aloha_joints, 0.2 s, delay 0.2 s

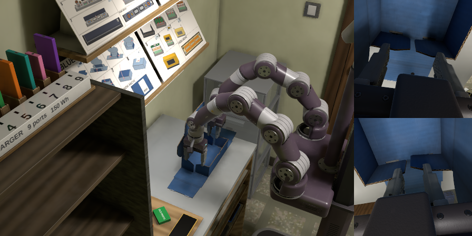R joints -12 37 15 90 0 36 -78, 493 -93 75, 4 1 -100, 100 0 4, 33. L joints -8 31 23 86 1 40 -83, 486 126 85, 1 -1 -100, -100 1 -1, 72. Torso joints 666. Base. Camera -89 1360 1347, 38 -70 -60, -88 -47 -1
[-0.144, 0.537, 0.404, 1.494, 0.010, 0.702, -1.446, 0.77, -0.215, 0.646, 0.256, 1.570, 0.000, 0.635, -1.353, 0.35, 0.666, 0.000, 0.000, 0.000]

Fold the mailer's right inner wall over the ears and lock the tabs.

[-0.155, 0.567, 0.421, 1.485, -0.006, 0.660, -1.419, 0.62, -0.210, 0.631, 0.245, 1.570, 0.006, 0.683, -1.350, 0.37, 0.665, 0.000, 0.000, 0.000]
